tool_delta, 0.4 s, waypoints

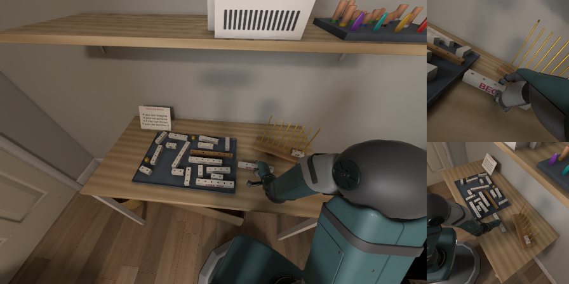R 218 670 377, -18 93 32, 33 -25 91, 0, tips 19 61 113, 23 93 126, 5 28 86. Base. Head 35 49. Camera 1437, 0 75 66, 100 0 0

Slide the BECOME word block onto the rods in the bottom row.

R507508478499504505501t502509493i499489501m500499499 B500500500
